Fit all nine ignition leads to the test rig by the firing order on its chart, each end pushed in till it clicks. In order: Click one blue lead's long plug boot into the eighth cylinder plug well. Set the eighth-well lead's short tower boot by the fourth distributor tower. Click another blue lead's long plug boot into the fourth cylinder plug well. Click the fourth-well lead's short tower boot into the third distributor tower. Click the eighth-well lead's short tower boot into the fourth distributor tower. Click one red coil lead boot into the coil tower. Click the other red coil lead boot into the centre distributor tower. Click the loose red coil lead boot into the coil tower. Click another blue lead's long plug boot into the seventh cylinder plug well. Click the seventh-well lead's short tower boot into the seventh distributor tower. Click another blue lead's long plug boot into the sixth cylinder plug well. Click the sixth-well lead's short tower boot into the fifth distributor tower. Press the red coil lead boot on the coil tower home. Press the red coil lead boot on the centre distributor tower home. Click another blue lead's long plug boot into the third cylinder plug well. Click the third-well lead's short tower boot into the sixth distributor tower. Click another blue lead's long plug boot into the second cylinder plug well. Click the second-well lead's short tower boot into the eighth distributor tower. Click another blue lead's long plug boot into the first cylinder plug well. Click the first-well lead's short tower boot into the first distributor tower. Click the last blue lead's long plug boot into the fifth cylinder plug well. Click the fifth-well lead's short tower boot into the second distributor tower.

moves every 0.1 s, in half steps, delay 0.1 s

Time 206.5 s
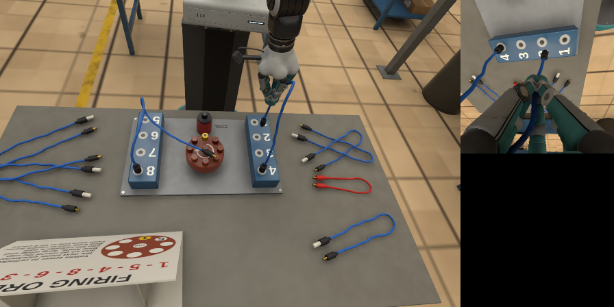C559 R545625372512599491584495553002t500491651i508497651m505507651r495508651l491496652e512497451

R501534493496500511500
R502542490497500512500
R503536492496500511500
R501520497
R498504501499500503500
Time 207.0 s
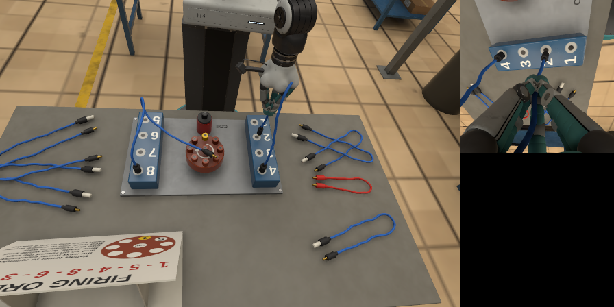C559 R546634369503599488584504554002t500491651i508497651m505507651r495508651l491496652e516500444

hold
hold
hold
R495502503
R493504504
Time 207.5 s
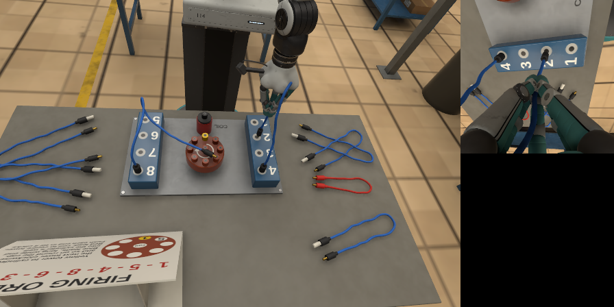C559 R545634369502599489584505553002t500491651i508497651m505507651r495508651l491496652e517500444

R493506504
R497506504
R497508504
R498506501
R498506501
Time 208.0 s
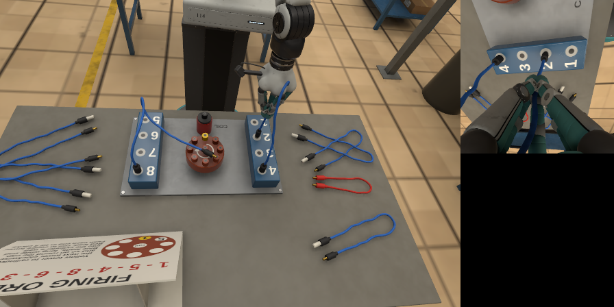C559 R545637370502599489584505553002t500491651i508497651m505507651r495508651l491496652e517501442

R498506501
R497508504
R497506504
hold
R498500501
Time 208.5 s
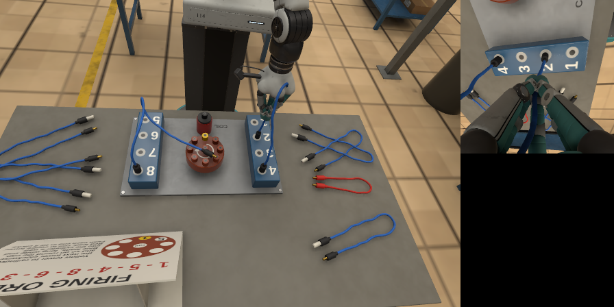C559 R545639370502599489584505553002t500491651i508497651m505507651r495508651l491496652e518501441

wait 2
Rr512483489
Rt500513492i485505492m491487492r509487491l516506491
Rt500504495i496501496m497496495r502496495l505503495
Rt500498496i503499496m502502496r497504498l498501495
Rt500496497i506498496m503504496r499503495l497500495
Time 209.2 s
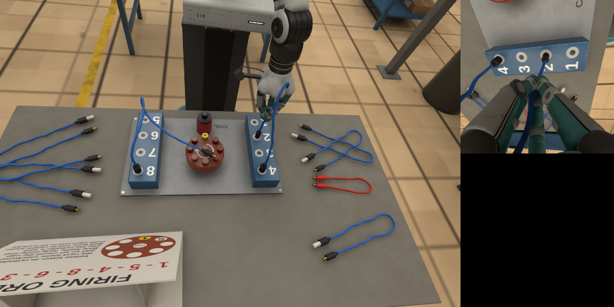C559 R545639370502599489584505553005t500490649i509497650m506508650r493509650l489496650e518501441

Rt500496497i505498494m503504494r499502494l497500494
Rt500498499i503499497m502503497r500501497l498500497
Ri500500499m500501500l500500499
R499498503500502500500t500501500i499500501r500500501l501500501
R497502504497508499500t500501500i499500501m499499501
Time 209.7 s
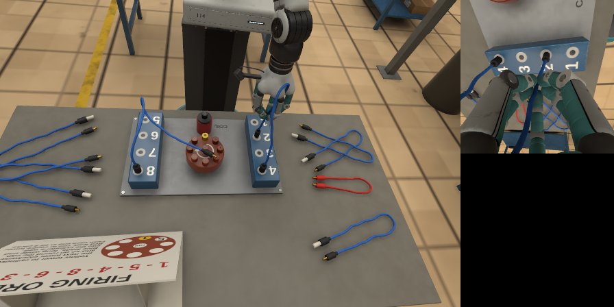C559 R545639370502599489584505553012t500486646i513496645m508512646r492511646l487496645e518501441

R497506504494518501500i499500501l501500501
R498508505494526501500
R499510507493530499500
R496512506490534498500
R496512506489536496500
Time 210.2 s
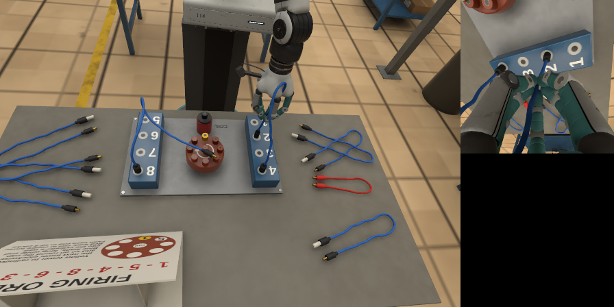C559 R544642370498598482595507530011t500487647i512496647m507511647r492511647l488496647e519501441

R496514506490538494500
R496514506489540492500r501499500
R496514506490540489500
R496512506492538488500
R495512504494536487500
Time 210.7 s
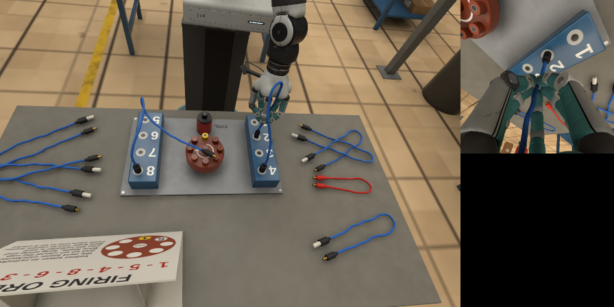C559 R544646371498597474600500493010t500487647i512496647m507511647r492511647l488496647e520502441

R496512506494532487500
R495510504495528489500
R495506504496522491500
R497502504497512495500
R499500503499504498500
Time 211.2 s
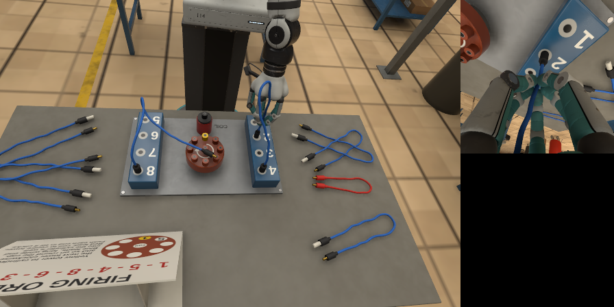C559 R544648372500596470595491471010t500487647i512496647m507511647r492510647l488496647e520502440

hold
hold
R496508502503498501500t500499500i501500500m501501500r499501500l499500500
R496520502506496499500
R496526502506496499500t500499500
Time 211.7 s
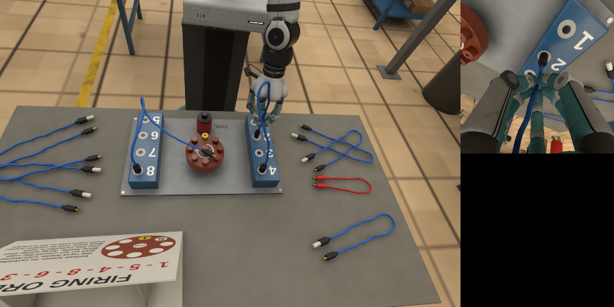C559 R544651372501596473596491472012t500486647i513496647m508511647r492511647l487496647e521504437

R496526502507496501500
R496524502507494501500
R496524502506494499500
R496524502506496499500
R496522502507496501500
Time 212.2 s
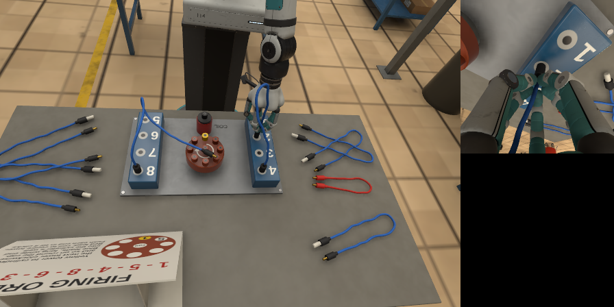C559 R543658372501598479597493476013t500486647i513496647m508512647r491511647l487496647e523508431

hold
R499502503
hold
hold
hold
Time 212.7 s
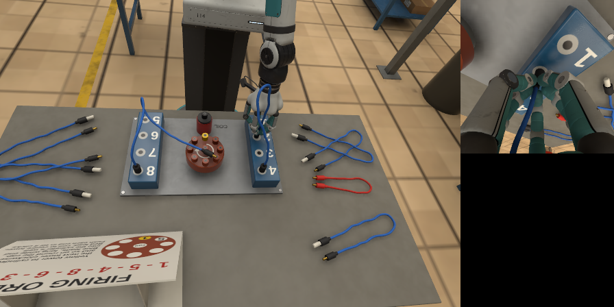C559 R543660372501598481597494477013t500486647i513496647m508512647r491511647l486496647e523509429

Rt500502500i498500500m499498500r502498500l503501500
Rt500505500i495501500m497496500r503496500l506502500
Rt500505500m497496500r504495500l502500500
Rt500505500i494502500m497495500r500499500l500500499
Rt500501500i495502501m496494501r500500499
Rt500504498i494502497m497495498r504494497l506502498
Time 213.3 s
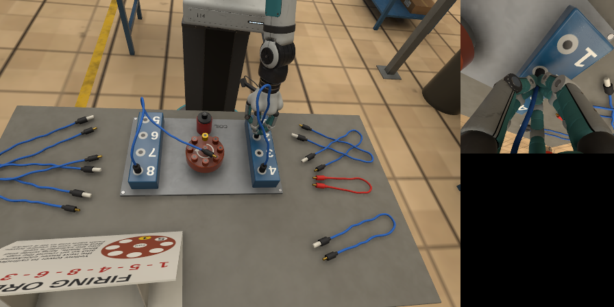C559 R543660372501598481597494477007t500489648i510497649m506509649r492510648l487496647e523509429

Rt500509495i488503492m493491492r509488493l513504494
Rt500513493i484505488m490487488r512484490l519506490
R498498501t500510494i487504491m492489491r510487491l515505492
R498488501
R498476501t500510494i486504491
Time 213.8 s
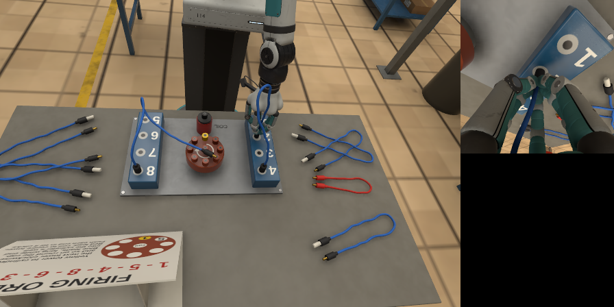C559 R543659372501598481597494477005t500490647i510498648m506508648r494509648l490496647e523509430

R496466502i485504491
R497462504m491489491r509486491l515505491
R499456503t500511494
R499454503i484504490
R498470501m490488491r510486490l515506491
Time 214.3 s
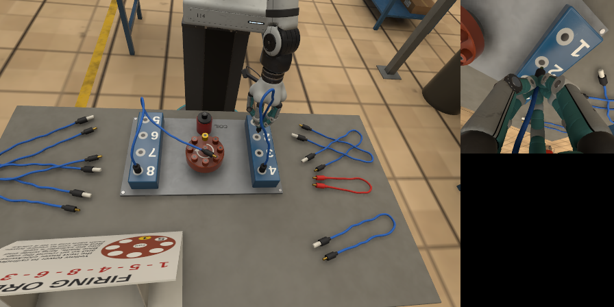C559 R543649372501598481597494477005t500490647i510498648m506508648r494509648l490496647e520503437

R498488501
Rm490488490l516506490
Rt500512493i483505489m490487490r510485489
hold
hold
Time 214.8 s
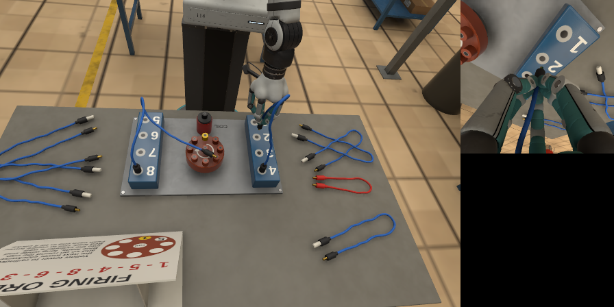C559 R543648372501598481597494477004t500490647i510498648m506507648r494509648l490496647e519503438

Rm489487489r511484489l517506489
Rt500513493i482505488
Rm489486489l518506489
Rr511484488
hold
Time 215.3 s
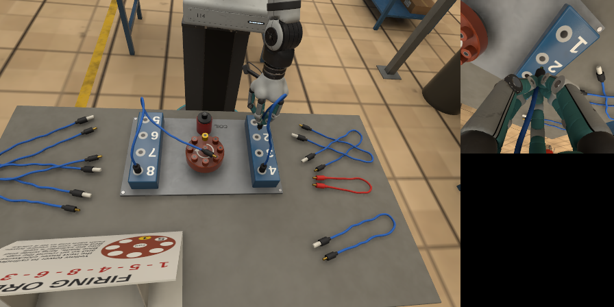C559 R543648372501598481597494477004t500490647i510498648m506507648r494509648l490496647e519503438

hold
R482484491498490501500
R463470480496480502500
R448470472496472502500
R439478466496470502500
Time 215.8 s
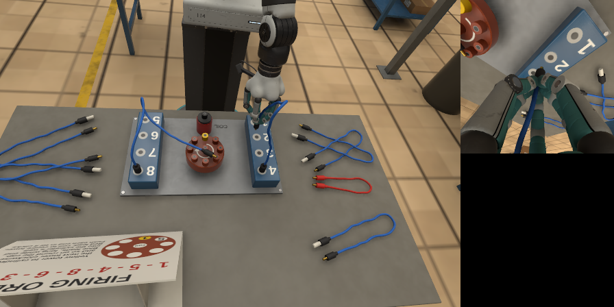C559 R537643368503598480599495490004t500490647i510498648m506507648r495509648l490496647e515501440

R434488461495468504500
R431496460495468504500
R431498460496470502500
R433498464495470503500
R443506470495474504500
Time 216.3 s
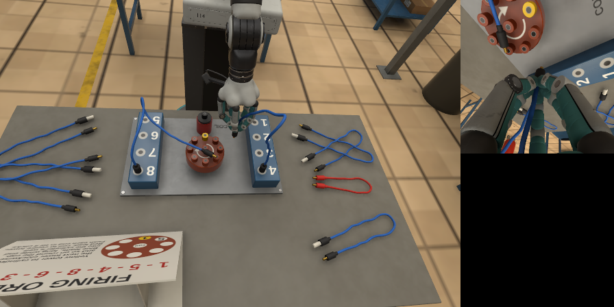C559 R520642358507597478599497516004t500490647i510498648m506507648r495509648l490496647e509502437

R458514478497480504500
R476520487
R489522496498496501500
R496514502
hold
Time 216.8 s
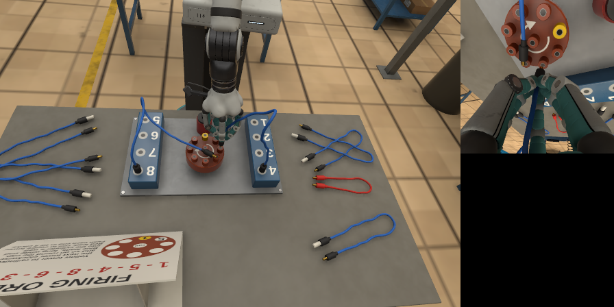C559 R513647353508597477596499529004t500490647i510498648m506507648r495509648l490496647e505506430

hold
hold
hold
R500500500
R501504502
R499506503
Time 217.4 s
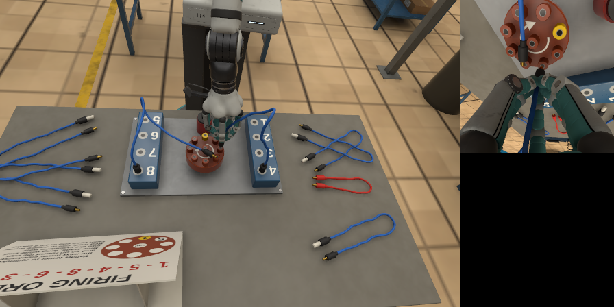C559 R513648353507597477596500529004t500490647i510498648m506507648r495509648l490496647e505506430

R499504503
R498504501
R498504501
hold
R499502503
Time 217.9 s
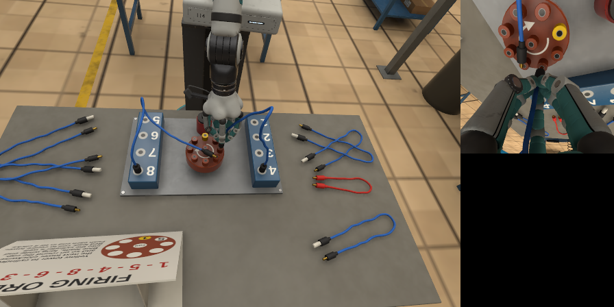C559 R513649353507597477596500529004t500490647i510498648m506507648r495509648l490496647e505507429

hold
hold
R498504501t500517489i476507483m486482484r514479483l523508484
R496508500t500518489i475507482m485481483r515478482l524509483
R497512499
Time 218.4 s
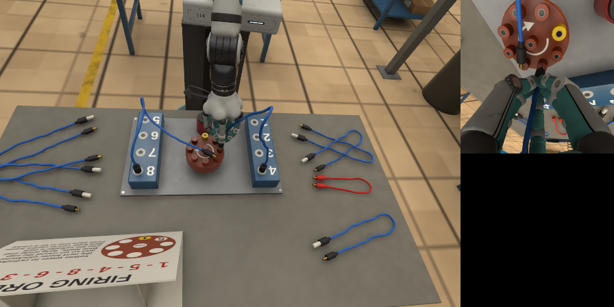C559 R513650353507597477596500529004t500490647i510498648m506507647r495509648l490496647e505507428

R497512499m485480483
R498514501
R498516501
R500520500
R500520500
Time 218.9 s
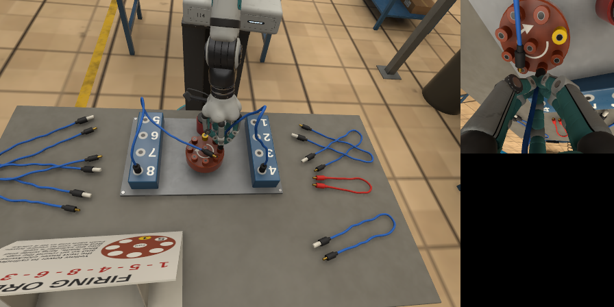C559 R513652353507597477596500529004t500490647i510498648m506507647r495509648l490496647e505508426

hold
hold
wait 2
R499518498t500515490i478506484m487483485r513480484l521507485
Rt500503495i492501492m496495492r504492492l508503492
Rt500488500i509496498m506509498r494506498l492498498
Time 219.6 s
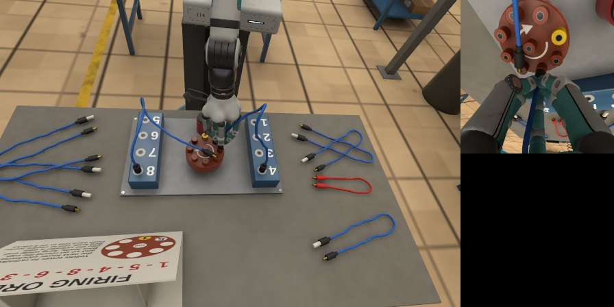C559 R513652353507597477596500529004t500490646i510498647m506508646r494509647l489496647e505508426

Rt500484500i515494500m509513500r490512499l486496500
Rt500483501i517494501m510515502r490513500l484495501
Rt500492500m507510502r493509501l490497501
Rt500498500i504498501m503504501r498503501l496499501
Ri500500501m500500501l500500501
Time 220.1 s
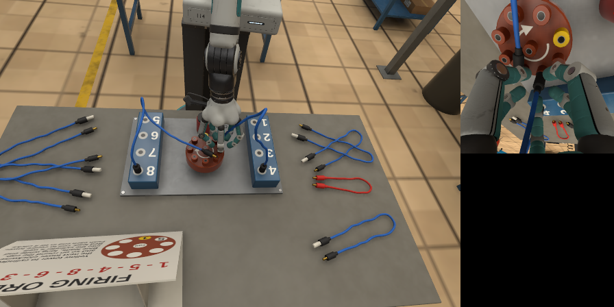C559 R513654353507597477596500529038t500473646i526492646m516522646r484522646l475492646e505509425

hold
hold
R497492504
R494480510
R486474520
R475474535
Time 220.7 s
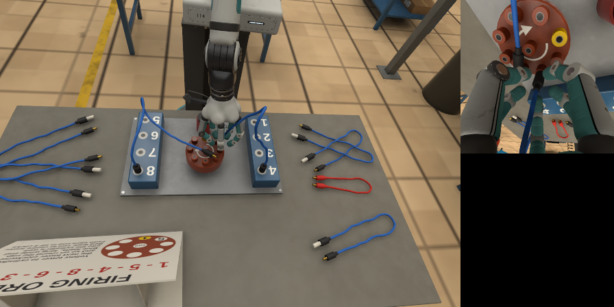C559 R512652354507597477596500529036t500473646i525492647m515521647r485521647l475492647e505507428

R467476543502502499500
R467476543502506499500
R471478536505516496500
R476480528510534493500
R476480523513550491500
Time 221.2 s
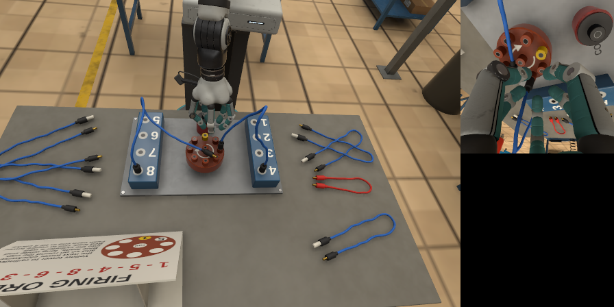C559 R504645364508597479598496519036t500473646i525492647m515521647r485521647l475492647e502502437

R474478524513558491500
R472476525514562493500
R471476527517564494500
R472476525515566495500
R472476525514566497500
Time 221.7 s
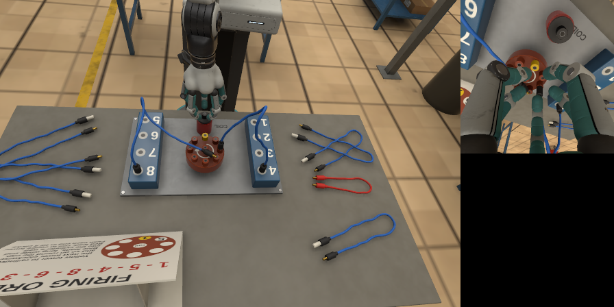C559 R497640371505599489592491462036t500473646i525492647m515521647r485521647l475492647e500499443

R472476525515564499500
R474476524514562502500
R477480520511556504500
R482484518508544503500
R488490512505528502500
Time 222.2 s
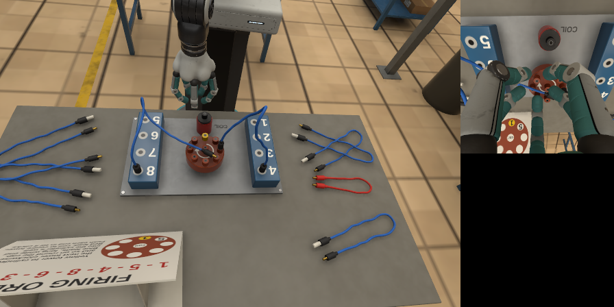C559 R490634377501600498556498417036t500473646i525492647m515521647r485521647l475492647e499497448

R494494505503512501500
hold
hold
R499500503500500500500
hold
hold
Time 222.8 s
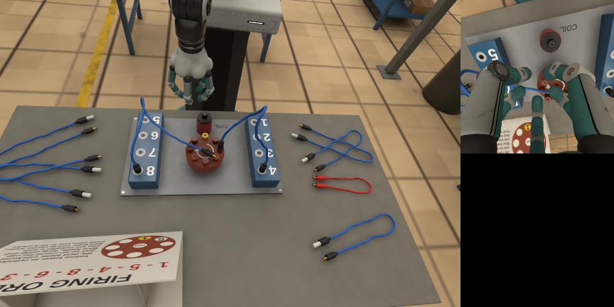C559 R489633378500600500548500413036t500473646i525492647m515521647r485521647l475492647e499497448

R495500489500512491500
R490504476499524480500
R487510469498532474500
R485514465497538470500
R482518464495542467500
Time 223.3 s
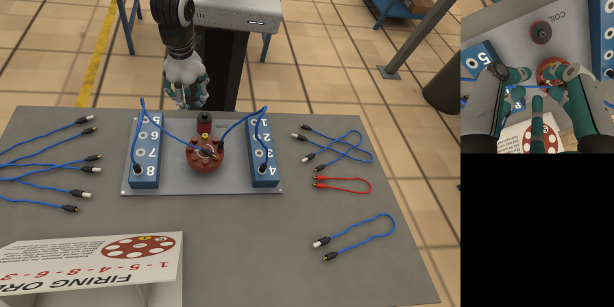C559 R488635371518598497526493404036t500473646i525492647m515521647r485521647l475492647e494500441

R483522466495544462500
R485528469494546461500
R486532471495548462500
R486534476495548462500
R488538479494546465500
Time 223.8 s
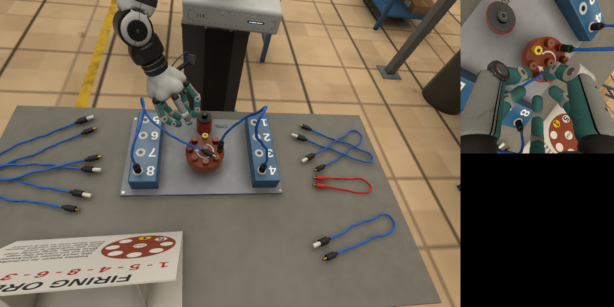C559 R485643361546586479478488403036t500473646i525492647m515521647r485521647l475492647e482508431

R490540485496542469500
R493538490498538472500
R495534494498534477500
R496530497497528484500
R498516501498516492500
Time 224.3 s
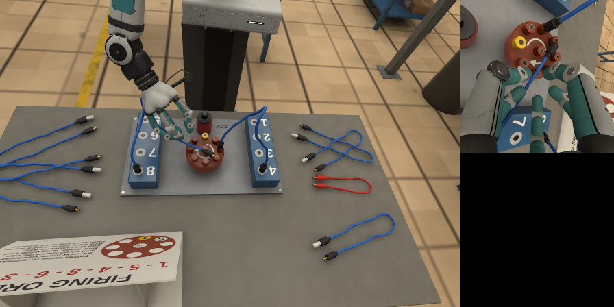C559 R483653357555573459445495417036t500473646i525492647m515521647r485521647l475492647e472517424

R501504502
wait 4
R501498502
R503498501
hold
hold
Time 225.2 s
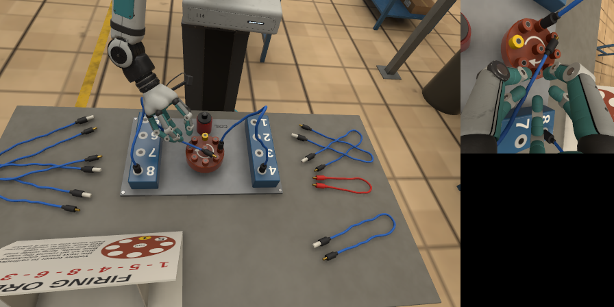C559 R483654357555572458443496418036t500473646i525492647m515521647r485521647l475492647e472518423

hold
R498512501
R497524499
R496530497499500498500
R496526497
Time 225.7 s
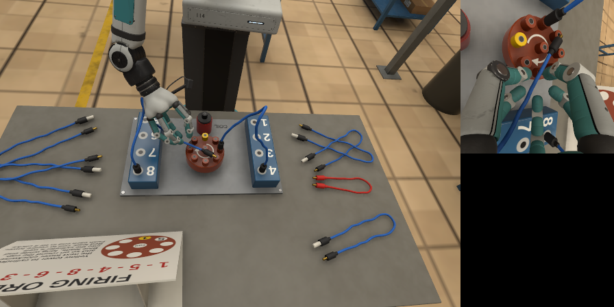C559 R483658356555572458443496418036t500473646i525492647m515521647r485521647l475492647e470521420

R497516499
hold
hold
R501498502
hold
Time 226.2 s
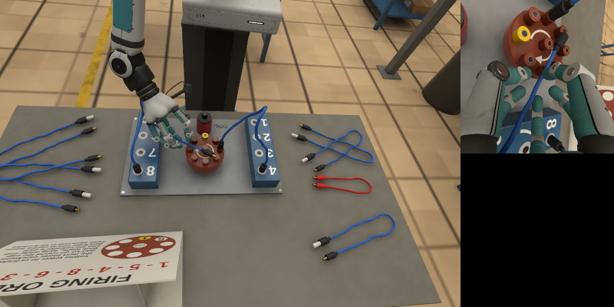C559 R483660356555572458443496418036t500473646i525492647m515521647r485521647l475492647e469523419

Rt500501500i498501500m499498500r501499500l502501500
Rt500505500i495502500m497495500r503496500l505502500
Ri495502500l506502500
Rt500505500i494501500m496495500r503496500l506502500
Rt500505500i494501500m496495500r503496500l506502500
Rt500505500i494502499m496495499r503496500l506502499
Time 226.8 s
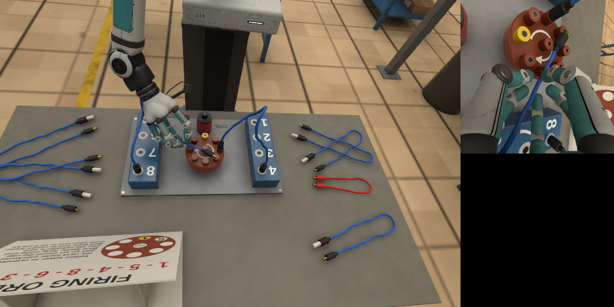C559 R483660356555572458443496418025t500479646i519494647m512516647r488517647l481494647e469523419

Rt500505500i494502499m496495499r503495500l506502499
Rt500505500i495502500m496495500r503495500l506502500
Rt500505500i495502500m497496500r503495500l505501500
Rt500505500i495502500m497496500r504495500l505502500
Rt500505500i494502499m496495500r504494499l506502499
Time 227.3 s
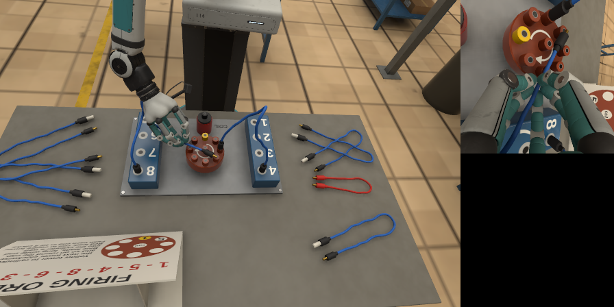C559 R483660356555572458443496418010t500487647i512496647m507510647r492512648l488496648e469523419

Rt500506500i493502500m495494502r505493499l508503501
Rt500506499i491503501m495493500r502497498
Rt500508499i491503500l504501497
Rt500509498i489503497m498497497
Rt500510499m499498498
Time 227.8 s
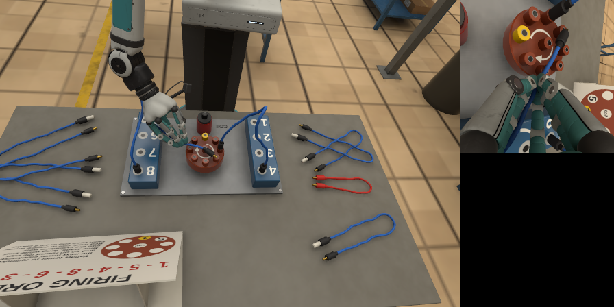C559 R482660356555572458443496418005t500490649i510496652m503505650r491512649l487494652e469523419

Rt500510497i489504495m496494497r506492496l514506496
Rt500511493i483506492m493488494r509487493l520508494
Rt500514490i477507488m490483490r512483490l526510489
Rm489482489
R503498501t500513492l523510488
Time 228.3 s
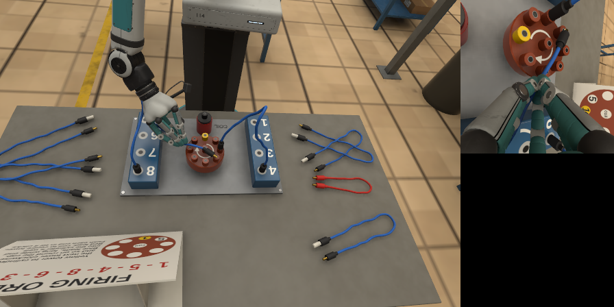C559 R482660356555572458443496418001t500494648i510498652m504507651r494511649l490495652e469523419

R501490502r509484489
R497480504
R496476506
R496474506501498502500
R497472504503494505500
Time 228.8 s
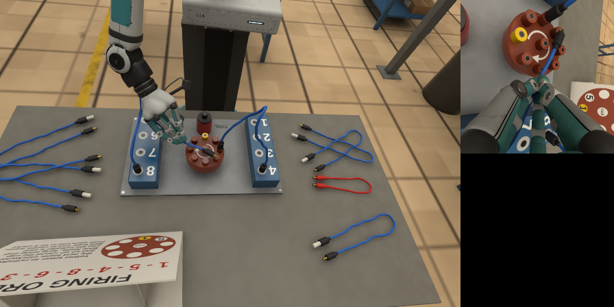C559 R482657356555572458443496418001t500494648i510498652m503506651r494511649l490495652e470520421

R496470502503486510500
R494468501503480514500
R494464501503478516500
R496460502505476520500
R495460504507474523500
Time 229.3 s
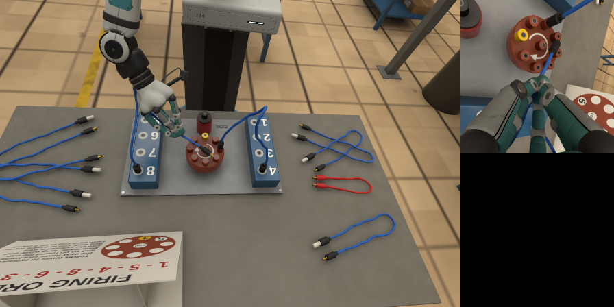C559 R480648357552580469458492410001t500494648i510498652m503506650r494511649l490495652e476513427

R493460504506474526500
R493460504505474529500
R493460504507474532500
R494462505507474532500
R494466505507474532500
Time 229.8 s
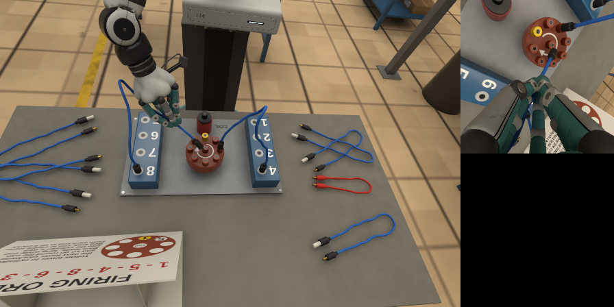C559 R478638358534593485484490402001t500494648i510498651m503506650r494511649l490495652e485506434

R492470506505476533500
R492472506505478533500
R493476508504478531500
R493480508503480530500
R493484508502484528500
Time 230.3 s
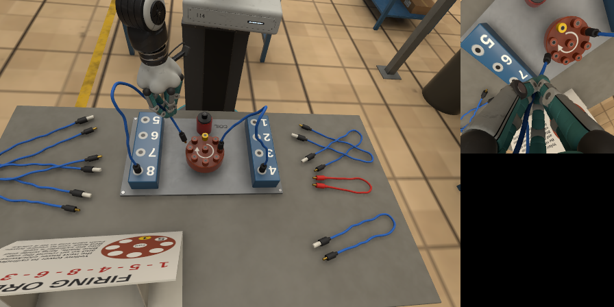C559 R475631360507600493509493401001t500494648i510498651m503506650r494511649l490494652e493502439

R495486507502486523500
R494488505502488517500r510483489
R495494504501494511500
hold
hold
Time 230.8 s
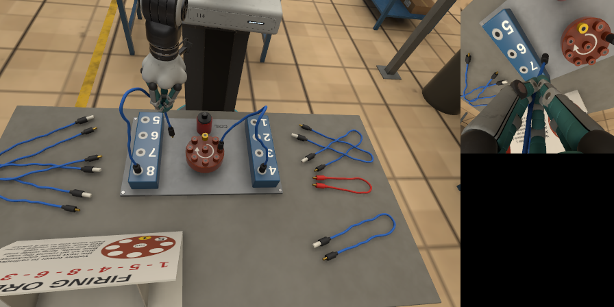C559 R473628361491599495519497402001t500494648i510498651m503506650r494511649l490494652e495501440

hold
hold
hold
hold
hold
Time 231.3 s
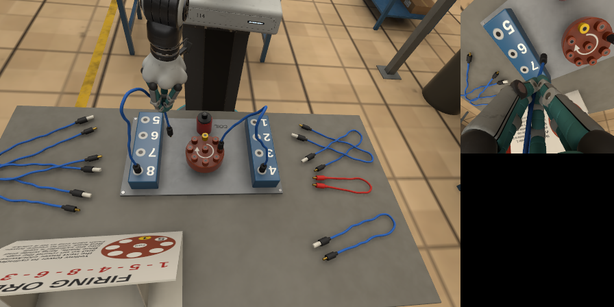C559 R473628361491599495519497402001t500494648i510498651m503506650r494511649l490494652e495501440

R483500506500482500500
R467502510500464500500
R456502510499454498500
R454502511500448500500
R454504511499446503500
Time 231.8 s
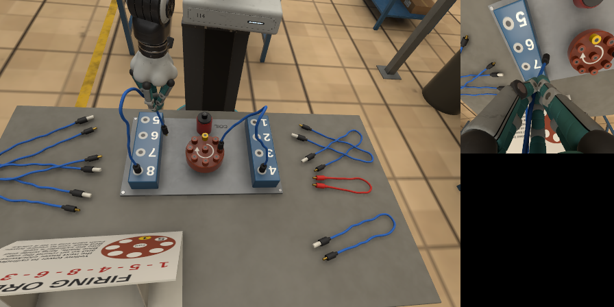C559 R465629362493599492550497414001t500494648i510498651m503506650r494511649l490494652e492501441

R456504510499448503500
R454502511497448504500
R454502511497448504500
R461506510498450505500
R467512510498454505500
